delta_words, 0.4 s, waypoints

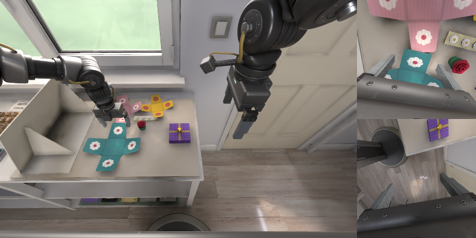R 140 289 254, 0 100 0, 0 0 100, 110. L -293 552 430, 0 100 0, 100 0 1, 103. Base. Head 0 50. Camera 608, 0 77 64, 100 0 0

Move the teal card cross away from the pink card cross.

R right 0 tipaway 0 L down 30 B500500500 E499500
